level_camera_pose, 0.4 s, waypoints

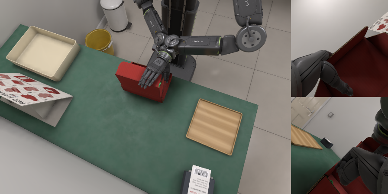R 33 788 382, 0 82 -58, 0 -58 -82, 0, tips 17 37 68, 14 40 105, 5 37 62, -9 34 56, -19 33 50. L -60 680 329, -43 68 -60, 40 74 55, 81, tips 13 10 103, 18 -89 104, 3 -90 105, -11 -90 103, -24 -88 86. Base. Camera 869, -9 93 35, 100 9 0
R508697345500582442500442418000t500500500i500500500m500500500r500500500l500500500 L485670332457568440540574555081t500500500i500500500m500500500r500500500l500500500 B500500500

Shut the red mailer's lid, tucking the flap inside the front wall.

R508700346499583444499444417000t500500501i504482490 L485665332462576447544565562081
